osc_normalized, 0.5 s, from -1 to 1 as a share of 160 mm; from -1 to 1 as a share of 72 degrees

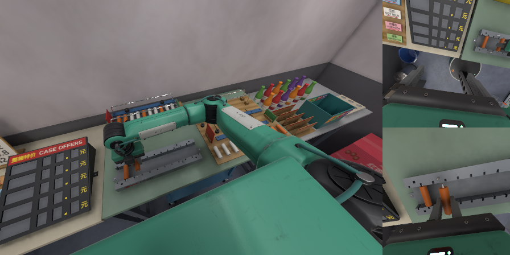R 452 110 923, -1 0 -100, -1 -100 0, 21. L 352 414 1173, 0 0 -100, 0 -100 0, 110. Base. Head -22 50. Camera 126 -26 1475, 59 -24 -77, -37 -93 0

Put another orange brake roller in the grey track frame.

[0.018, 0.152, -0.162, 0.000, 0.000, 0.000, 0.78, -0.002, 0.000, 0.000, 0.000, 0.000, 0.000, -1.00, 0.000, 0.000, 0.000, 0.000, 0.000]
